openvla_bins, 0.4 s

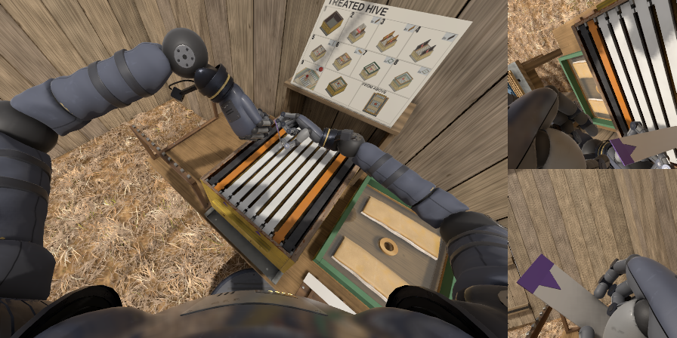R 75 -112 587, -92 31 25, -28 -95 12, 21, tips 17 21 107, 17 70 108, 6 45 64, -10 42 57, -22 41 52. L 26 -113 460, 67 -12 74, -21 -98 3, 13, tips 15 -27 124, 15 -67 125, 7 -44 74, -10 -41 66, -21 -40 60. Base. Head 0 54. Camera 808, 0 -58 -81

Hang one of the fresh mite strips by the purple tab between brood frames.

123 131 125 146 128 79 16 128 128 128 128 128 128 128 128 128 128 128 128 128 128 128 124 138 127 156 130 157 33 128 128 128 128 128 128 128 128 128 128 128 128 128 128 128 128 128 128 128 128
